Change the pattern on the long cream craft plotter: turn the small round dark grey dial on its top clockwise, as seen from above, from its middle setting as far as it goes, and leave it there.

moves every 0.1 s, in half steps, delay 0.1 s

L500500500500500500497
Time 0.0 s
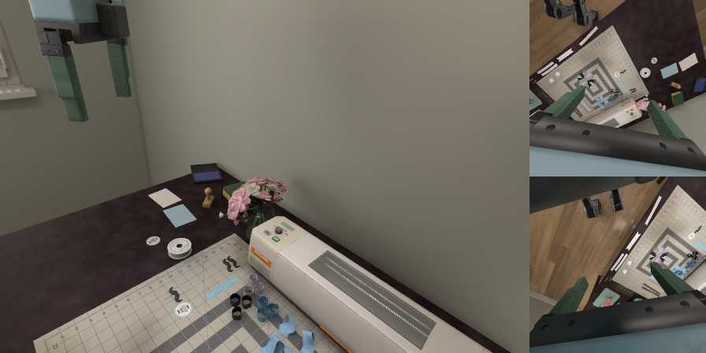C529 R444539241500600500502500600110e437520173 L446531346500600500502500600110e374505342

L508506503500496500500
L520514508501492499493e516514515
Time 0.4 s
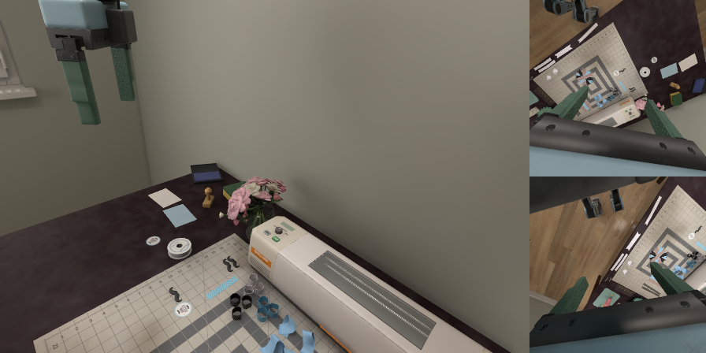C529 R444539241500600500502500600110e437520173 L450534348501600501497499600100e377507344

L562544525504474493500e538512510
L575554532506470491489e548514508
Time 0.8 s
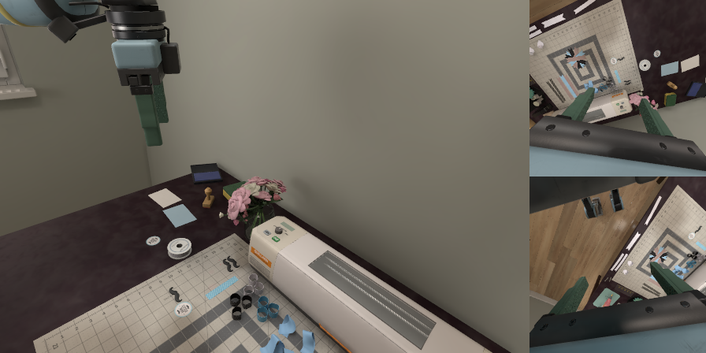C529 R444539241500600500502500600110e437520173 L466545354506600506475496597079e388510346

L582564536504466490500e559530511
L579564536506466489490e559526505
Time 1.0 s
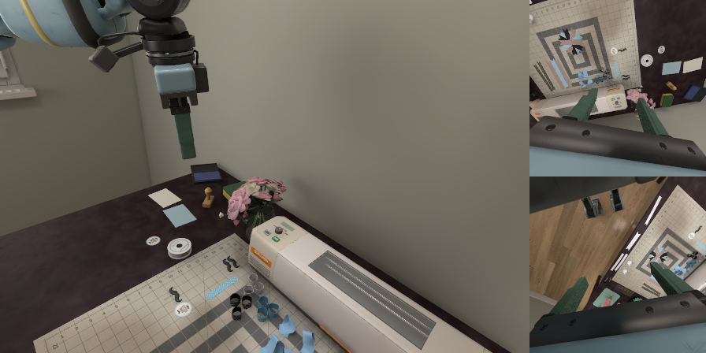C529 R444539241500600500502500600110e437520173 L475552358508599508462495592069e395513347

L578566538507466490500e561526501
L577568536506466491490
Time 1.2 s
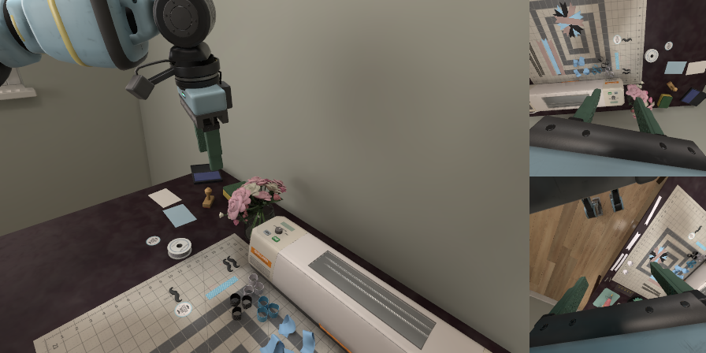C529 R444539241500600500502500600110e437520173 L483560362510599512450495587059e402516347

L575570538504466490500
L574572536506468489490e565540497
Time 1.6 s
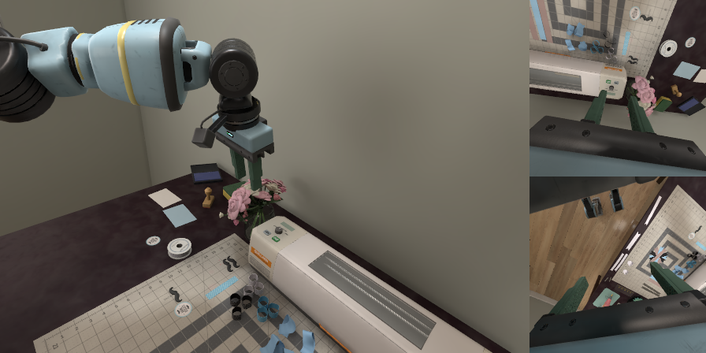C529 R444539241500600500502500600110e437520173 L499576371512598519430495571039e416525345

L562578536507466490500
L557584536506466491500
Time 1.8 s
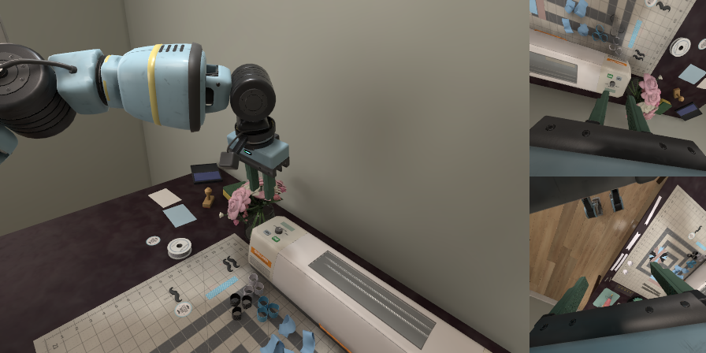C529 R444539241500600500502500600110e437520173 L506585375513597523421496561031e424530343

L545580534504470490500
L536574530506474491500e538558496
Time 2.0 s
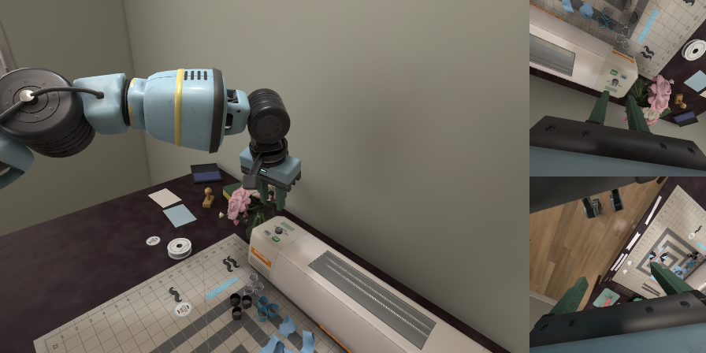C529 R444539241500600500502500600110e437520173 L511594379513596526414498551031e430536342

L523558523504478493500
L513544518503484494500
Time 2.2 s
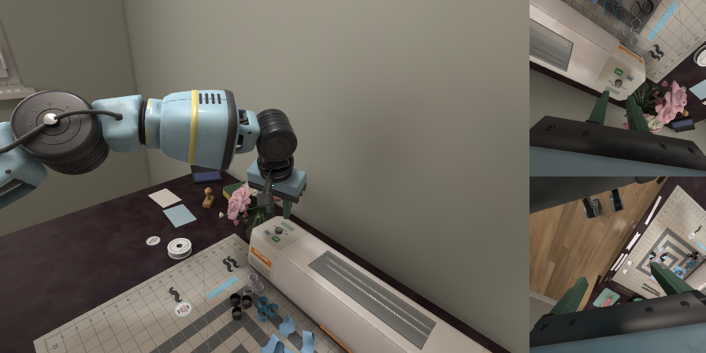C529 R444539241500600500502500600110e437520173 L514601382513595528410499543031e433542342

L507528510501490496500
L503512503
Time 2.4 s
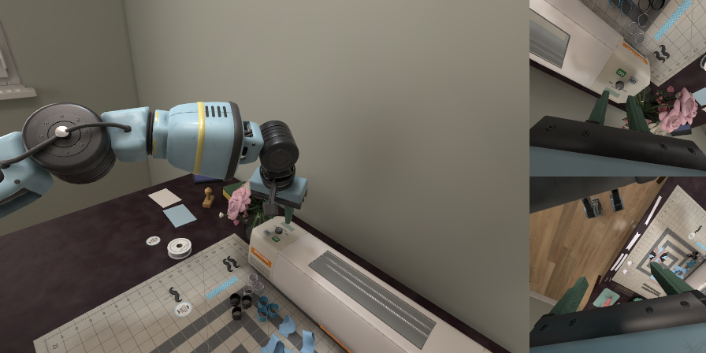C529 R444539241500600500502500600110e437520173 L514604383513595530408500539031e434544341

L500504500
L500500500
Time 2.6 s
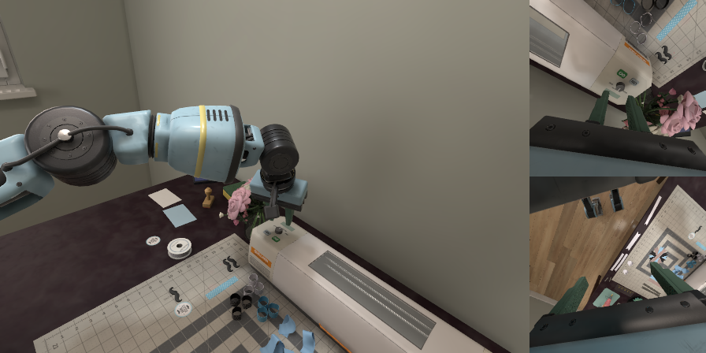C529 R444539241500600500502500600110e437520173 L514605383513595530408501539031e434545341

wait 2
L500508503
L499518507501500501500
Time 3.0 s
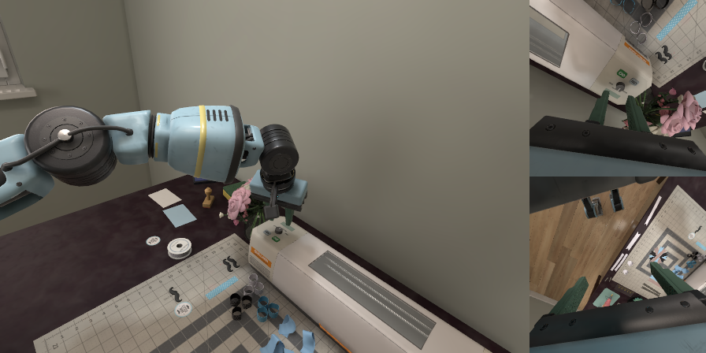C529 R444539241500600500502500600110e437520173 L514605383513595530408501539031e435545342

L500526508
L500526508
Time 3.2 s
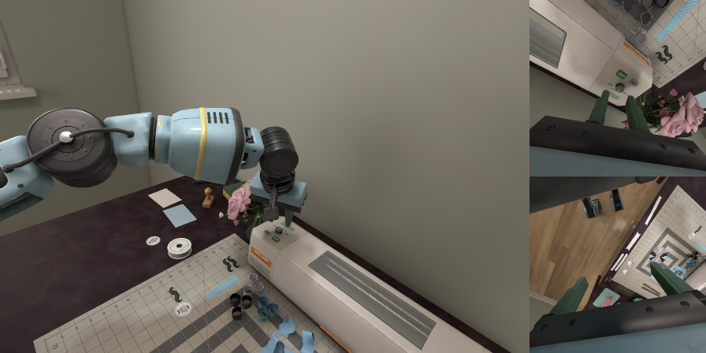C529 R444539241500600500502500600110e437520173 L514608384513595530408500539031e435547342

L500522508
L501520507
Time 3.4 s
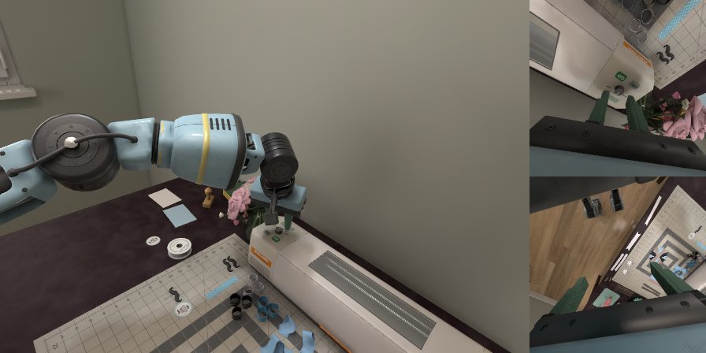C529 R444539241500600500502500600110e437520173 L514610385512595530408500539031e435548342

L501516504
L501512501
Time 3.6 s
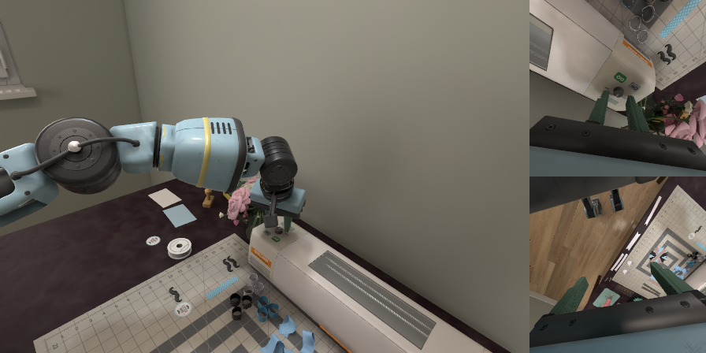C529 R444539241500600500502500600110e437520173 L514613385512595530408500539031e436549342

L501506501
hold
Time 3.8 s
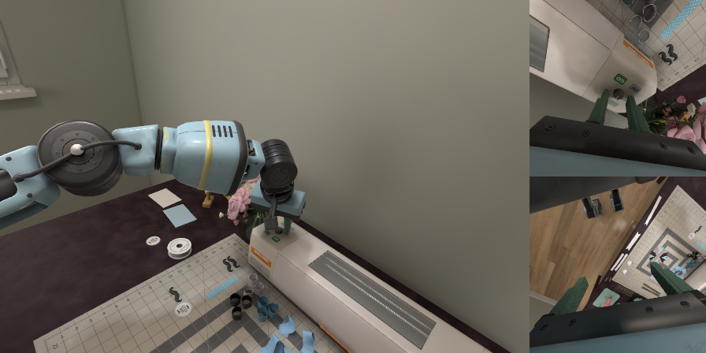C529 R444539241500600500502500600110e437520173 L515614386512595530408500539031e436550342

L500500500
L500500500500500500469
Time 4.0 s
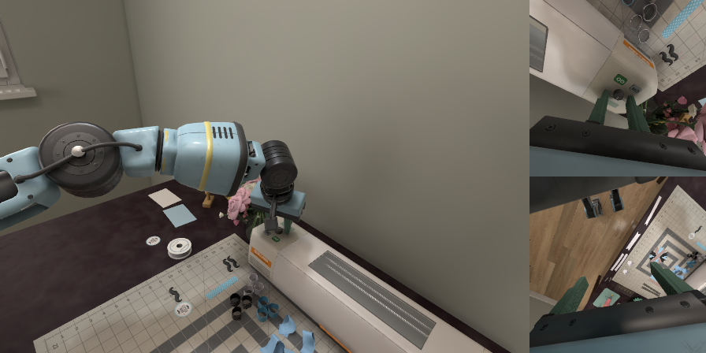C529 R444539241500600500502500600110e437520173 L515614386512595530408500539031e436550342

hold
hold
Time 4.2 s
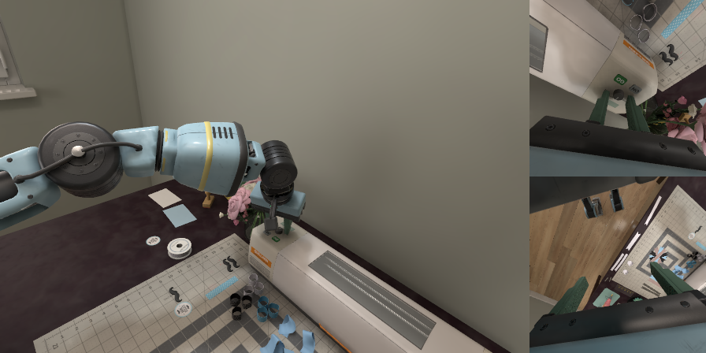C529 R444539241500600500502500600110e437520173 L515614386512595530408500539018e436550342

hold
L500500500500502500500
L500500500500512500500
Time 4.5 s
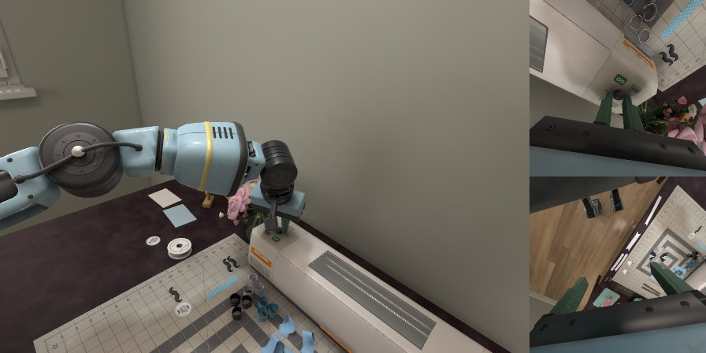C529 R444539241500600500502500600110e437520173 L515614386513595530408500539018e436550342

L500500500500522500500
L500500500500530500500
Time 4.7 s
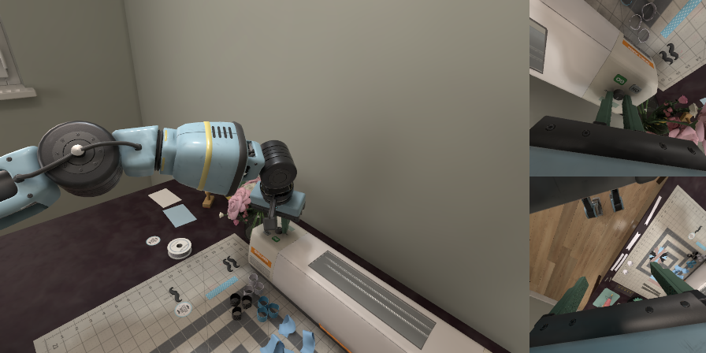C529 R444539241500600500502500600110e437520173 L515614386514595529410500544018e435549343

L501500499500534500500
L501500499500534500500
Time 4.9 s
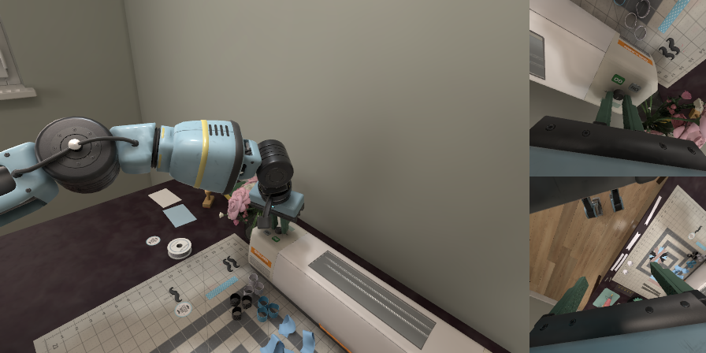C529 R444539241500600500502500600110e438520173 L515614386518594527417500555018e433549345

L501502499500534500500
L500502500500534500500
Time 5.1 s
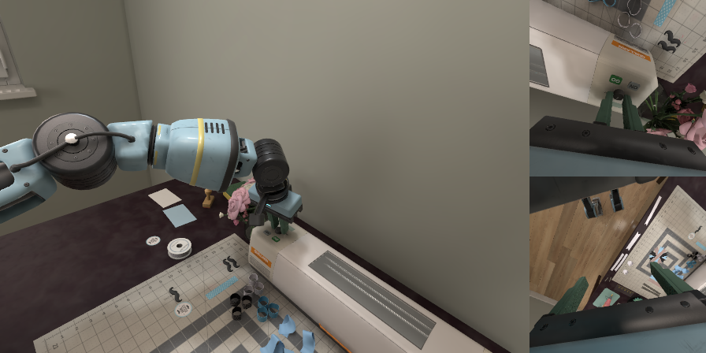C529 R444539241500600500502500600110e438520173 L515614385521594525424500566018e431549347

L500502500500534500500
L500502500499534501500
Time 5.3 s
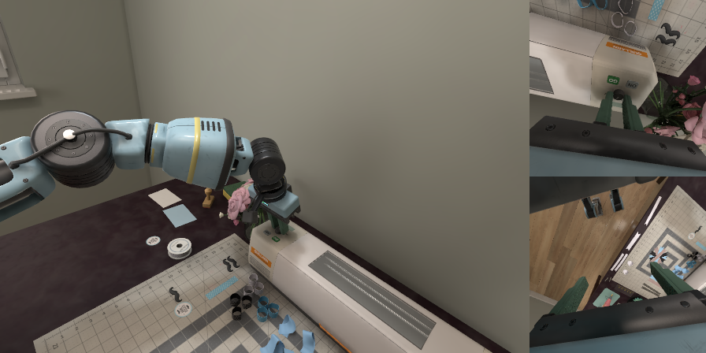C529 R444539241500600500502500600110e438520173 L515614385525594522434500575018e429549349

L500502500499534501500
L500502500500534500500
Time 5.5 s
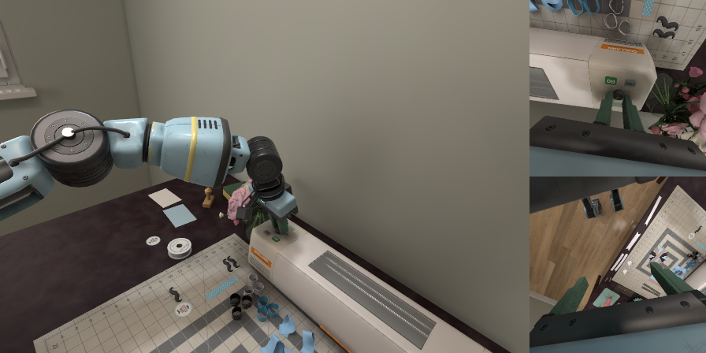C529 R444539241500600500502500600110e438520173 L515614385527595518444500583018e428550350

L500502500500534500500
L500502500500532500500
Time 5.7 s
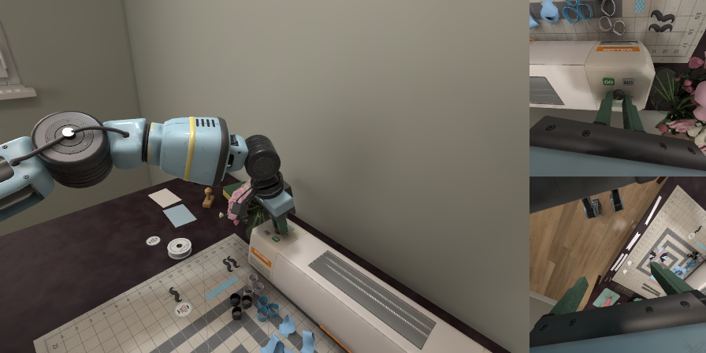C529 R444539241500600500502500600110e438520173 L515614385529595515456500590018e427551351

L499502499500532500500
L500502500500526500500
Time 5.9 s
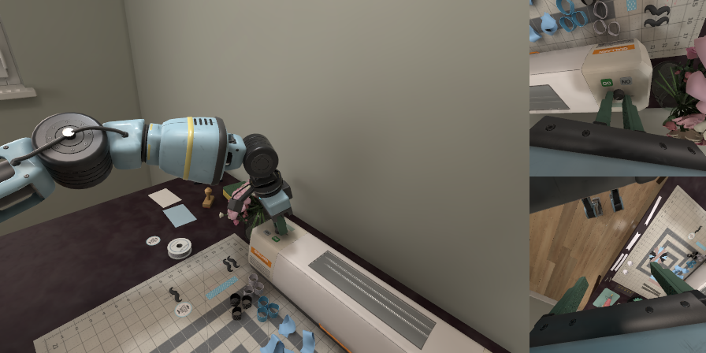C529 R444539241500600500502500600110e438520173 L516614385531595511468500595018e426552352

L500502500500518500500
L500502500500510500500
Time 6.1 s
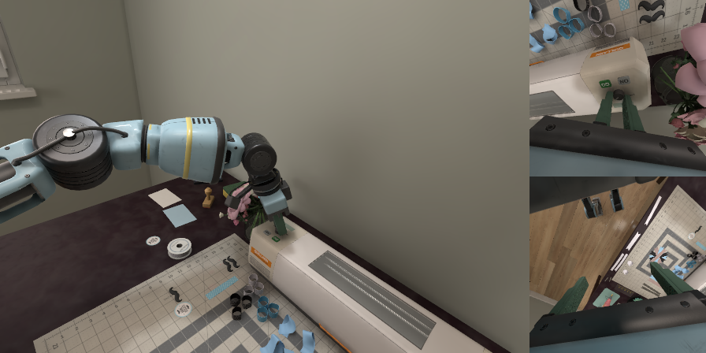C529 R444539241500600500502500600110e437520173 L515614385532595508476500597018e426553353

hold
hold
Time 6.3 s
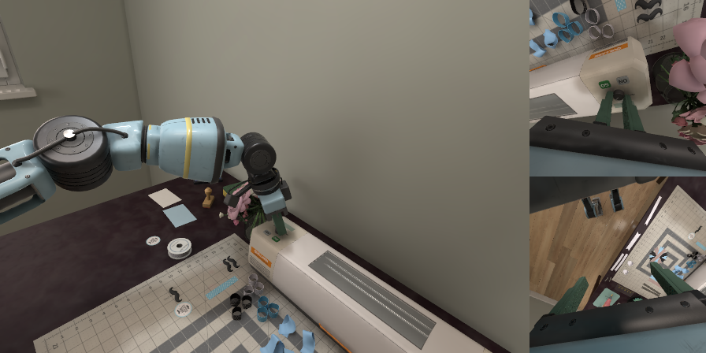C529 R444539241500600500502500600110e437520173 L515613385532595507479500598018e426553353

L500502500501502501510
hold
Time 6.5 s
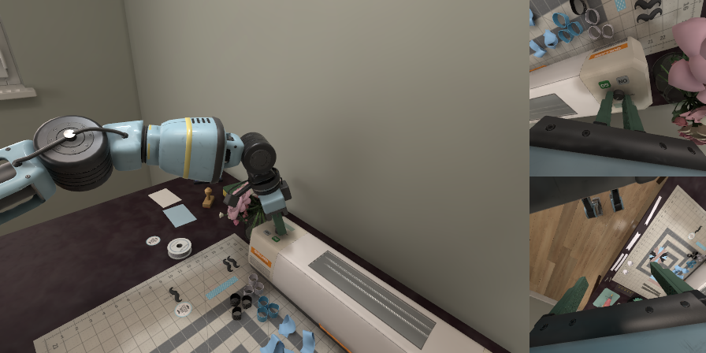C529 R444539241500600500502500600110e437520173 L515613385532595507479500598018e427553352

L500502500500500500500
hold
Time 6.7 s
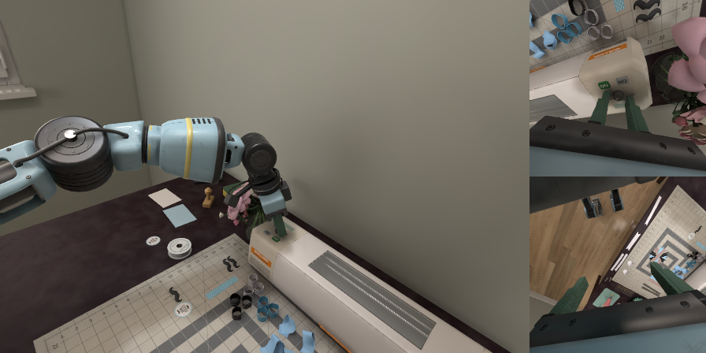C529 R444539241500600500502500600110e437520173 L515614385532595507479500598028e427553353

L500494500
L500476500
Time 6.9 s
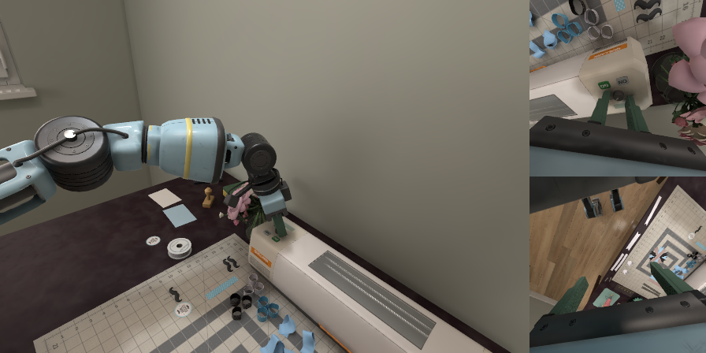C529 R444539241500600500502500600110e437520173 L515613385532595507479500598028e426553353

L496452499500500500540
L489422497500500500540
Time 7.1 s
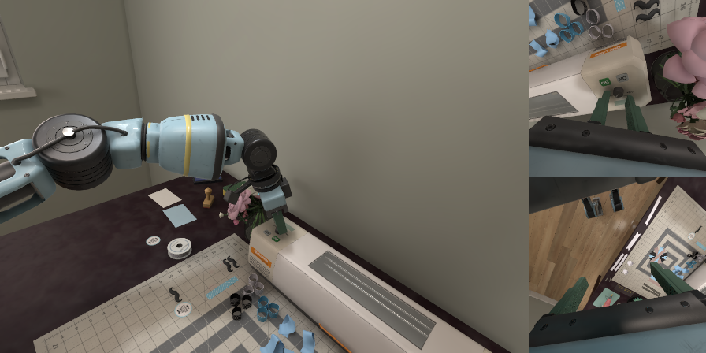C529 R444539241499600500502500600110e437520173 L515608385532595507479500598042e426550352

L482404496500500500540
L477402494500500500540
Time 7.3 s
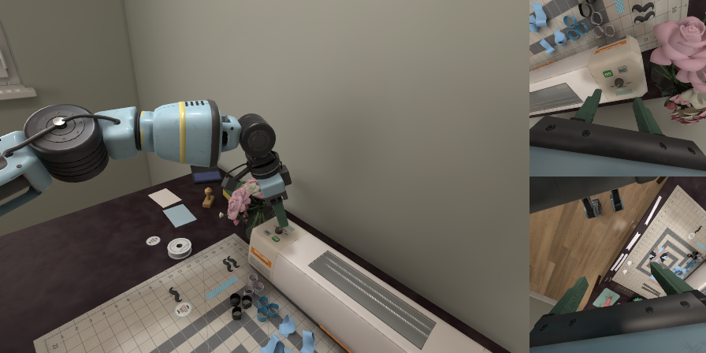C529 R444539241499600500502500600110e437520173 L513598384532595507479500598071e423546353

L476418496500500500539
L486452497
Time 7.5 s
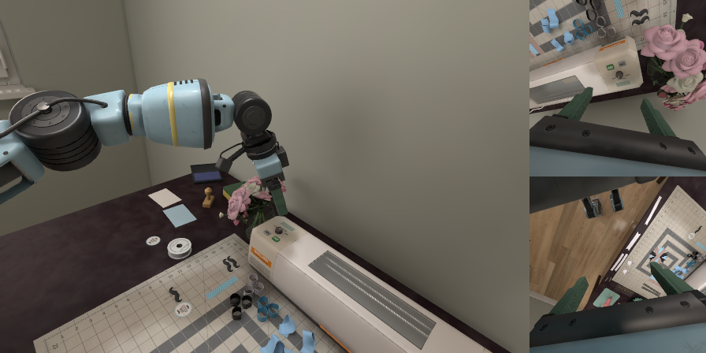C529 R444539241499600500502500600110e438520173 L511588384532594507479500598099e421542353

L494482500
L500498500
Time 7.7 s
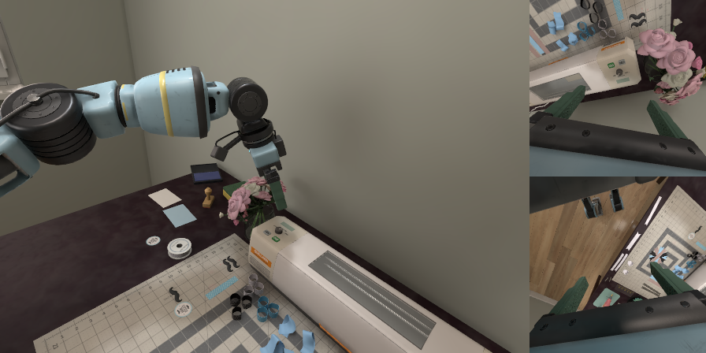C529 R444539241500600500502500600110e438520173 L510586383532594507479500598110e420541353

hold
hold
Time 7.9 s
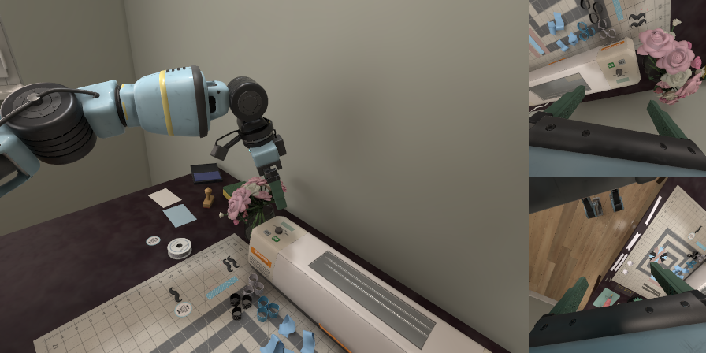C529 R444539241499600500502500600110e438520173 L510586384532595507479500598110e420541353

hold
hold
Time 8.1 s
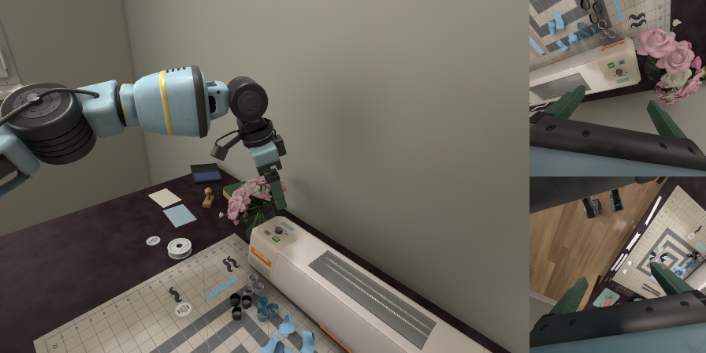C529 R444539241500600500502500600110e437520173 L510586383532595507479500598110e420541353

hold
L500500500
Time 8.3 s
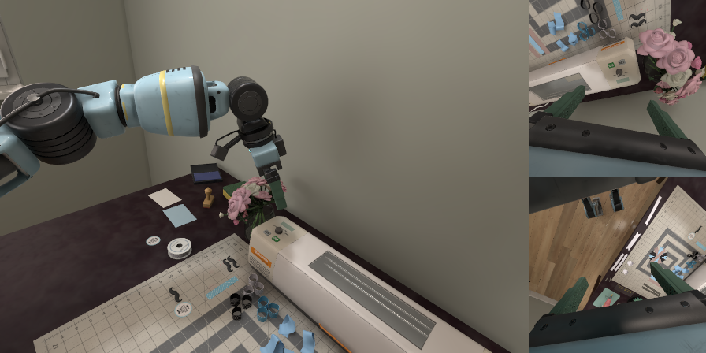C529 R444539241500600500502500600110e437520173 L510586383532595507479500598110e420541353

hold
hold
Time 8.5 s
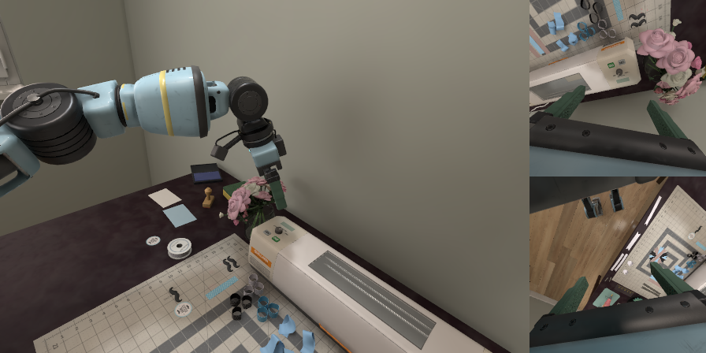C529 R444539241500600500502500600110e437520173 L510586383532595507479500598110e420541353

done
